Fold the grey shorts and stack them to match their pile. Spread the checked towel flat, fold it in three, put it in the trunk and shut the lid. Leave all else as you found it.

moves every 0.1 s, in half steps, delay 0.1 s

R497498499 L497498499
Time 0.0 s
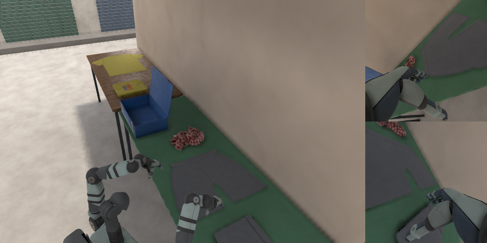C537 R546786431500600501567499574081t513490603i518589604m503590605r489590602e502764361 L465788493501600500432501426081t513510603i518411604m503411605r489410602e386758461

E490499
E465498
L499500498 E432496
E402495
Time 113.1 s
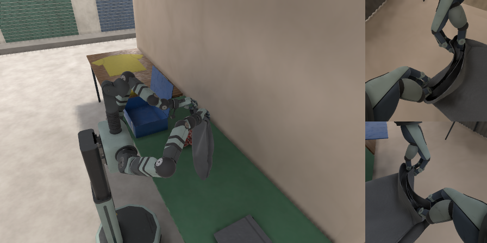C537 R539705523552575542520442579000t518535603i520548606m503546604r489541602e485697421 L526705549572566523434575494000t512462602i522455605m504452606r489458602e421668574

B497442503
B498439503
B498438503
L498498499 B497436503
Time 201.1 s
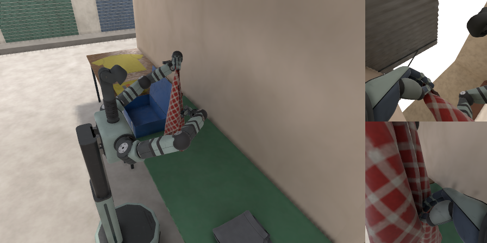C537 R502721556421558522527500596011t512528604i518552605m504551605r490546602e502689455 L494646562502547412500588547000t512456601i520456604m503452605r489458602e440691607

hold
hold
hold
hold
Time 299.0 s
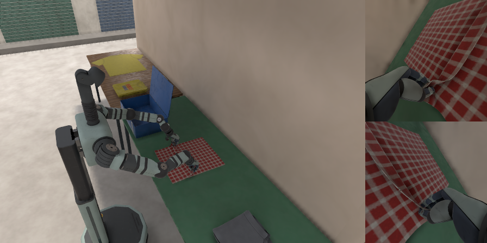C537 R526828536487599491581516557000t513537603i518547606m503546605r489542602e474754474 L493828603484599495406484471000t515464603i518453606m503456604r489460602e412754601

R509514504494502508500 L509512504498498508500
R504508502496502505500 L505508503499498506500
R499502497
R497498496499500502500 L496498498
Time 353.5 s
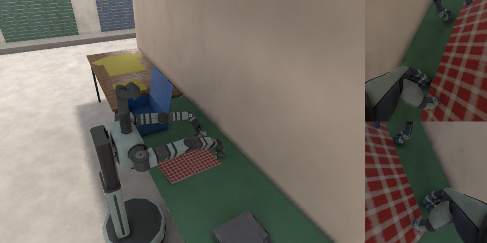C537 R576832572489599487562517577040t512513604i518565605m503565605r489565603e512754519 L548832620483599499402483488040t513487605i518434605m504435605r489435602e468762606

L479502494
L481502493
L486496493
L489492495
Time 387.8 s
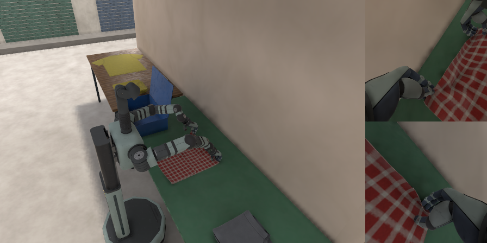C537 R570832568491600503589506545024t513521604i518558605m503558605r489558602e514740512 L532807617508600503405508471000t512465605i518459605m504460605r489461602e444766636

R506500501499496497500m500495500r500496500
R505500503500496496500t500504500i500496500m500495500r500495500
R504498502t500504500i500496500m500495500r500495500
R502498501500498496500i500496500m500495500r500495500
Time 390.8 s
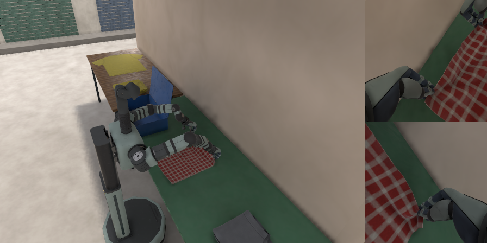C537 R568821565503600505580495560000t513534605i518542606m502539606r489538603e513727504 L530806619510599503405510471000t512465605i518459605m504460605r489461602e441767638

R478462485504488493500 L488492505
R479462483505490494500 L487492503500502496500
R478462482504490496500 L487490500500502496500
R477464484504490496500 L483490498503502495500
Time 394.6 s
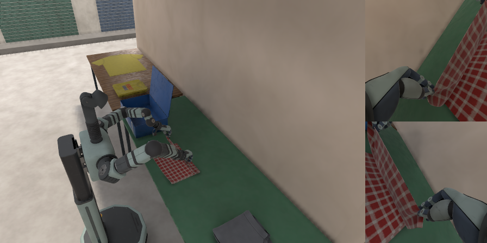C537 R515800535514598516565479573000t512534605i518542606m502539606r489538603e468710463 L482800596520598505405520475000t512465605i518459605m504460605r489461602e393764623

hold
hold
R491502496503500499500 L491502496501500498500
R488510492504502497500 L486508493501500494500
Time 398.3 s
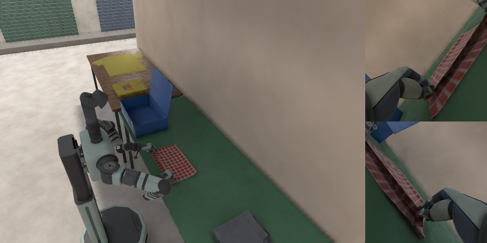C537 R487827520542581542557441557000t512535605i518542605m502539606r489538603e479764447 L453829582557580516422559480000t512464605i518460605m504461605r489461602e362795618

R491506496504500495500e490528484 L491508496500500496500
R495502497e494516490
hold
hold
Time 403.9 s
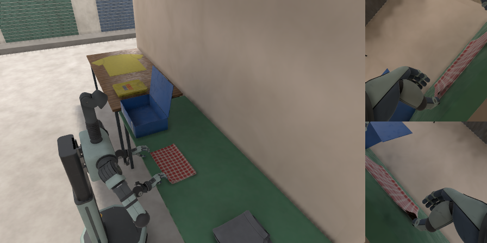C537 R473825512560564548550424541040t512513605i518565606m503565605r489566602e451798422 L439827576572564525439577479039t512487605i518435605m503435605r489434602e350807607

hold
R499498502
R501500503
R505504504e496502498
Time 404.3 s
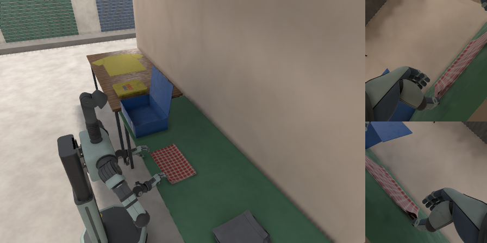C537 R474825513560564548550424541040t512513605i518565606m503565605r489566602e451798423 L439827576572564525439577479039t512487605i518435605m503435605r489434602e350807607

R508506506499500502500e495502497
R512508508496500505500t500501500e496502498
R513508509
R515510510498500504500i500499500m500499500r500499500e501500503
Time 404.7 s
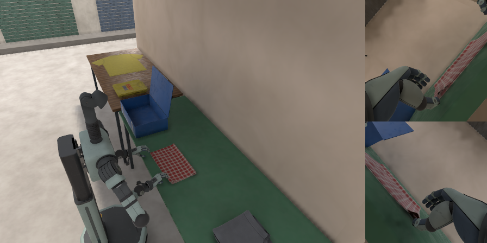C537 R476827514558566547552425542039t512513605i518565606m503565605r489566602e450799422 L439827576572564525439577479039t512487605i518435605m503435605r489434602e350807607

R517508511497500505500e505498504
R517508511496500505500t500501500e508496506
R517506511496500503500
R517506511496500503500i500499500r500499500
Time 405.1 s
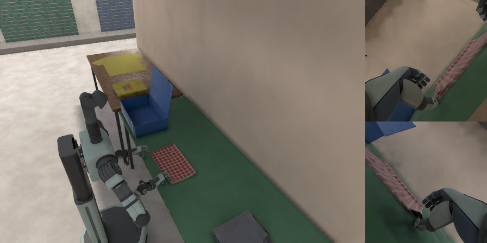C537 R480829517556569545554428544038t513514605i518565606m503564605r489565602e452798424 L439827576572564525439577479039t512487605i518435605m503435605r489434602e350807607

R516506512496500505500t500501500m500499500
R519504512t500501500i500499500r500499500
R519504512499500502500
R520502510499500502500i500499500r500499500
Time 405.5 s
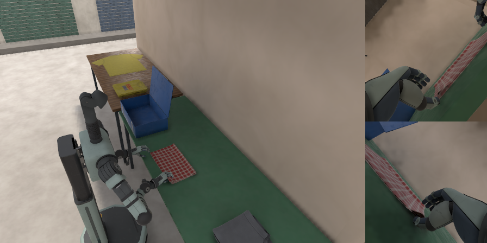C537 R484830519555571544556430545034t513517604i518564606m503564605r489564602e454797425 L439827576572564525439577479039t512487605i518435605m503435605r489434602e350807607

R517502511m500499500
R516502508t500499500i500499500r500499500
R513502506m500499500
R509502504
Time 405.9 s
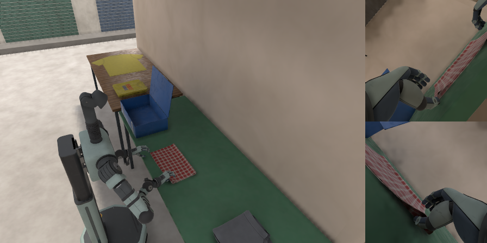C537 R488830521554572544556431545031t513519604i518563606m503563605r489563602e456796427 L439827576572564525439577479039t512487605i518435605m503435605r489434602e350807607

R505500503t499497501
Rt499496501
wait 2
R498502499499500502500t499500500i500498500r500497500
R496504498496500503500t500506499i500495499m500498499r500493500
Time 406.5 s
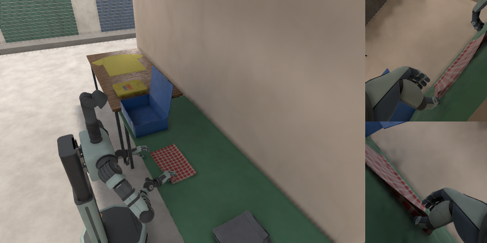C537 R488830522554572544556431545031t513518604i518562606m503562605r489563602e457796427 L439827576572564525439577479039t512487605i518435605m503435605r489434602e350807607

R496504498496500505500t501513497i500491498m500496499
R498504499t501516496i500490498m500494499r500495500
R498502499496500503500t502521493i500488497m500493499r500497500
R496500498496500505500t501514495m500494499r500497500
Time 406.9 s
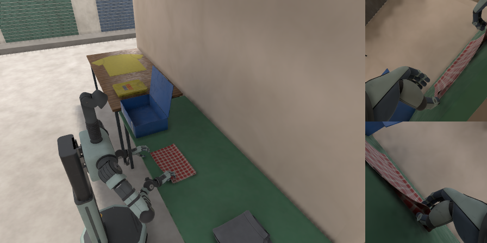C537 R488831521552575542558433547010t514532601i518553604m503558604r489556602e457795427 L439827576572564525439576479039t512487605i518435605m503435605r489434602e350807607

R496500498497500505500t498489504i500504502m500500501r501500500
R496500498497500505500i500506502m500499501r500499500
R496500498t499494503i500502501m500501501r500496500
R496500498496500503500t501508498i500495499m500497500
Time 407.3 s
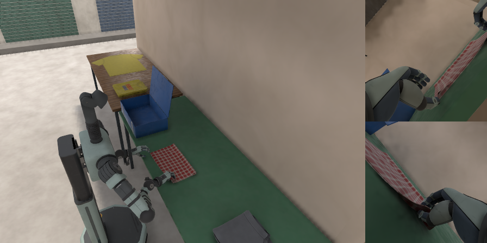C537 R488832521549577540560437548012t513530603i518553605m503555605r490555602e457794426 L439827576572564525439577479039t512487605i518435605m503435605r489434602e350807607

R496502498496500503500t500500501i500500501m500499500r500499500
R496502498498500504500t500499501i500498501m500496501r500498500
R497502496498500504500t500499500m500499500r500497500
R497502496496500503500t501512496i500493498m500496499r500496500
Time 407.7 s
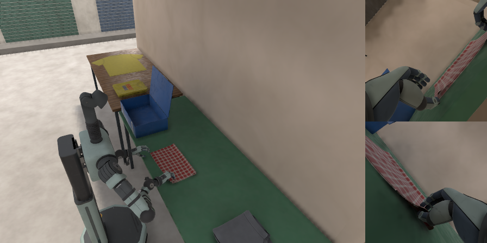C537 R487832521547579538562439550009t513530604i518552606m503552605r489551602e458793426 L439827576572564525439576479039t512487605i518435605m503435605r489434602e350807607

Rt502520492i499488495m500494497r500496500
R496500498499500502500t503524488i499486493m501492496
R496500498498500504500m501493497
R496500498496500503500
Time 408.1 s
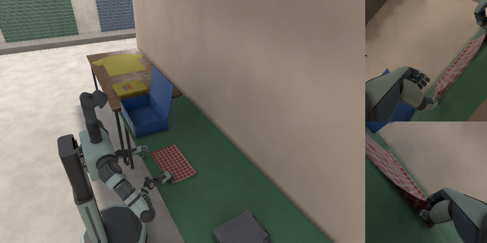C537 R487833520546581537563441551000t513537602i517549604m504550604r489548603e458793425 L439827576572564525439576479039t512487605i518435605m503435605r489434602e350807607

Ri500486494
Rt503520489
R498500499i499485494
Rt502521489
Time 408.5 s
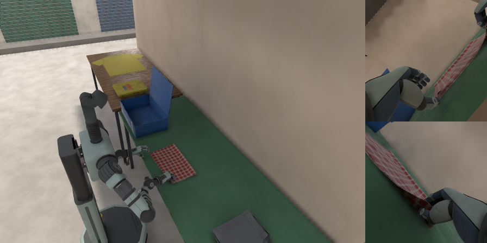C537 R487833520545582536563442551000t514537602i518549604m504550604r489548603e458792425 L439827576572564525439577479039t512487605i518435605m503435605r489434602e350807607

hold
Rm500493497
hold
Rr500498500
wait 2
R500494500
R499486502
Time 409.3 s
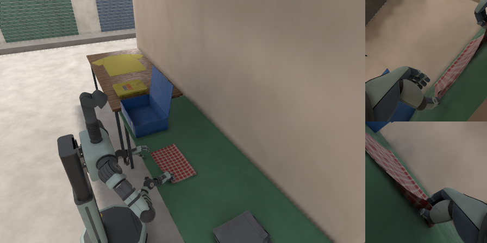C537 R487833520545582536563442551000t513538602i516550605m504550604r489547603e458792425 L439827576572564525439577479039t512487605i518435605m503435605r489434602e350807607

R501478503i501484494
R501470503m500493497e503494495
R501466503r501498499e503492495
R500468504m500492497e506490496
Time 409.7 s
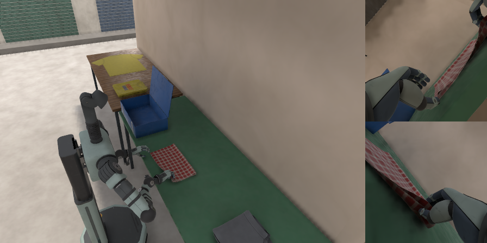C537 R487827521545582536564442551000t514537602i518549605m504550604r489547603e459791425 L439827576572564525439577479039t512487605i518435605m503435605r489434602e350807607

R500466504e507488499
R501468503t503522488r500498499e507490499
R501474503e507490499
R501482503e504494500
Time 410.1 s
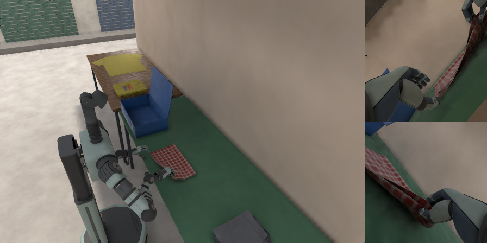C537 R488822522545582536564442552000t514537602i518549605m504549605r489547603e460789424 L439827576572564525439577479039t512487605i518435605m503435605r489434602e350807607

R499488502r500498500
Ri498484493
hold
Rt503522488
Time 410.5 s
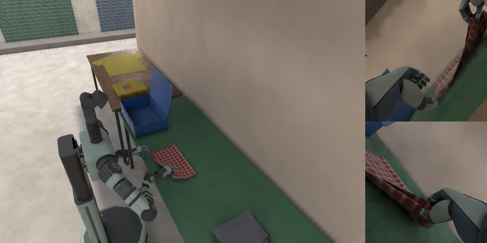C537 R488820522545582536563442551000t512537602i515549605m503549605r489546603e461788425 L439827576572564525439577479039t512487605i518435605m503435605r489434602e350807607

hold
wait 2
L502500496
L506500492500502500500
L510500489499506502500e517498506
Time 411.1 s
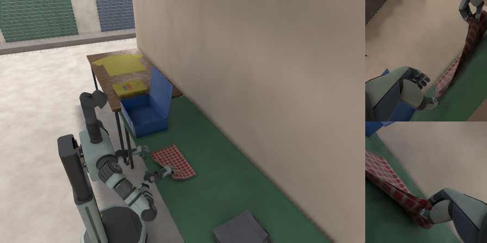C537 R488820522545582536563442551000t512537602i514549605m503549605r489546603e461788425 L439827575572564524439576479039t512487605i518435605m503435605r489434602e350807606

L512502488500506504500
L515502487500506504500
L516502486498508504500e508498502
L518502486497510505500e503496504
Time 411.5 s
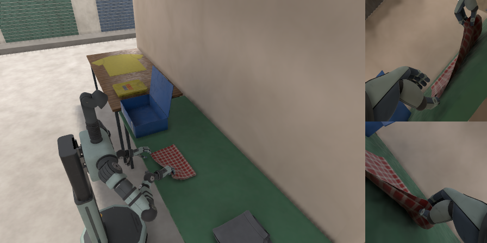C537 R488820522545582536563442551000t512537602i514549605m503549605r489546603e461788425 L443827572572567520436574482039t512487605i518435605m503435605r489434602e354807607

L518504486499508506500e501498503
L517504488500508504500e504500502
L517504488498508504500t500499500r500501500e505498503
L519502489497510505500e508496506
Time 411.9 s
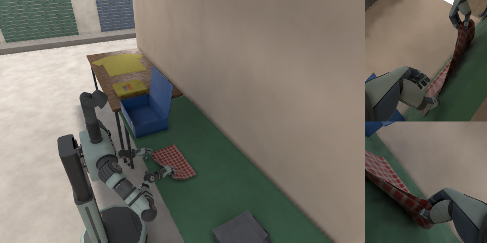C537 R488820522545582536564442551000t512537602i514549605m503549605r489546603e461789425 L447829570570570515432572486039t512487605i518435605m503435605r489434602e354807607

R498498499 L520502487497510505500i500501500m500501500e513494506
L519502489e518498504
L519502489499504502500t500499500e521502499
L521502488e521506495
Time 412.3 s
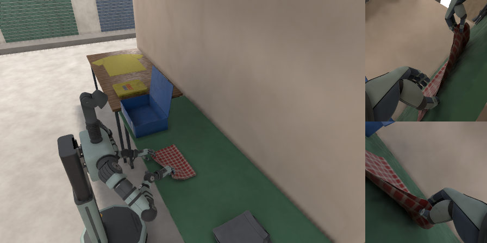C537 R488820522545582536563442551000t512537602i514549605m503549605r489546603e461788424 L452829567569572511429570488038t512486605i518436605m503436605r489435602e358806608

L524502492r500501500
L521502497i500501500m500501500
L520502501r500501500
L518502509t500499500
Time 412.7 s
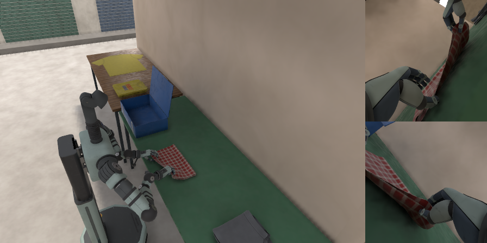C537 R488820522545582536563442551000t512537602i514549605m503549605r489546603e461788424 L456830566569572510429569489036t512484604i518436605m503436605r489436602e361807607

L515502514r500502500
L512502517i500501500m500501500r500501500
L505500518r500501500
L495500520
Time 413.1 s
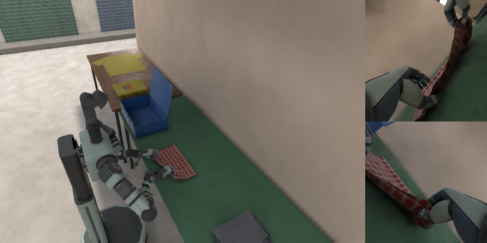C537 R488820522545582536563442551000t512537602i514549605m503549605r489546603e461788424 L459830569569572510429569489032t513482604i518437605m503437605r489437602e363805609

L489500522
L487500522500496500500t499502500
L487500522501492503500t499503500
L488500519500490504500
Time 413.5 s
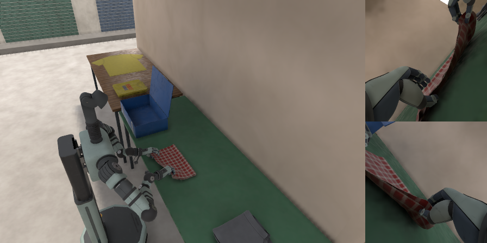C537 R488820522545582536563442551000t512537602i514549605m503549605r489546603e461788424 L457830574568573512429569487032t513482604i518437605m503437605r489437602e360803612

L490500515500492504500t499504501
L491500513499492502500
L493500510499494502500
L496500505t499504500
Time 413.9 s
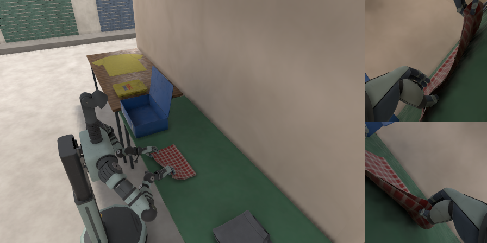C537 R488820522545582536563442551000t512537602i514549605m503549605r489546603e461788424 L456830577566574515428567482032t513482605i518437605m503437605r489437602e360803612

Lt498505500
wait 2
L498502499t499500500i500501500r500503500
L499504502501498503500t500494499i500504499m500502499r500506500
L499504502500498504500t501485497i499509499m500505499
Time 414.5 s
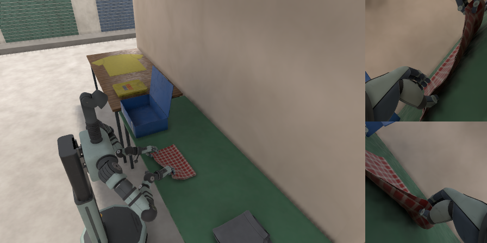C537 R488820522545582536563442551000t512537602i514549605m503549605r489546603e461788424 L455831578564575516427566482030t513481604i518439605m503438605r489440602e360803611

L500502500498498504500t501484496i499510498m500506499
L500500500498500504500t502479493i499512497m501508498r500503500
L498500499498500504500i500510497m501507498r500504500
L498502499500498504500t498511504i501497502m500500501r500501500
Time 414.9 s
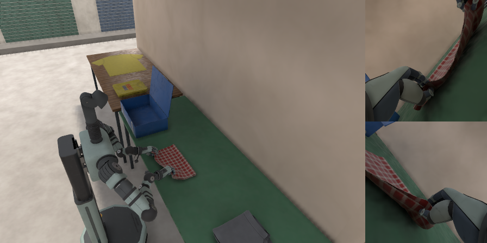C537 R488820522545582536563442551000t512537602i514549605m503549605r489546603e461788424 L456831578562577516425564481002t514462599i517450603m504446603r489445602e360803612

Li501493502m500501502r500502500e498506495
L498502499499500502500t499504502i500499501m500499501r500504500
L497502501498500504500t501489496i500507498m500503499
Lt500501501i500500501m500500501r500502500
